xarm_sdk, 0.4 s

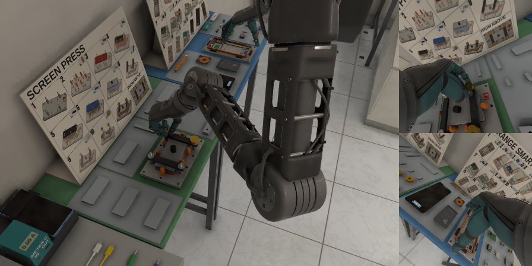R 157 -337 90, 0 0 -100, 100 0 0, 96, tips 15 -12 123, 21 106 124, 4 106 125, -13 107 122. L 307 118 57, -1 0 -100, -100 -9 1, 7, tips 19 -34 123, 26 -66 126, 5 -47 119, -11 -43 56. Base. Camera 83 781 801, 13 -67 -73, -98 -21 2
right.set_servo_cartesian([157.1, -337.4, 90.3, -179.8, -0.2, 90.0])
right.set_gripper_position(850)
right.move_thumb(15.0, -12.1, 123.1)
right.move_index(21.1, 105.7, 124.2)
right.move_middle(4.0, 106.4, 125.3)
right.move_ring(-12.5, 106.7, 121.6)
left.set_servo_cartesian([307.0, 117.6, 57.1, 179.4, 0.3, -85.0])
left.set_gripper_position(64)
left.move_thumb(18.5, -34.5, 123.5)
left.move_index(26.5, -66.0, 125.9)
left.move_middle(5.2, -47.3, 119.0)
left.move_ring(-10.7, -42.9, 55.6)
base.move(0.0, 0.0, 0.0)

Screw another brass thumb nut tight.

right.set_servo_cartesian([157.9, -339.3, 91.0, -179.8, -0.1, 90.0])
right.move_thumb(14.9, -12.0, 123.1)
right.move_index(21.1, 105.6, 124.3)
right.move_ring(-12.6, 106.7, 121.6)
left.set_servo_cartesian([309.7, 112.5, 57.9, 179.7, -0.1, -85.7])
left.set_gripper_position(100)
left.move_thumb(18.1, -31.1, 123.6)
left.move_index(26.1, -69.6, 126.2)
left.move_middle(5.1, -50.5, 120.4)
left.move_ring(-10.3, -42.7, 55.7)
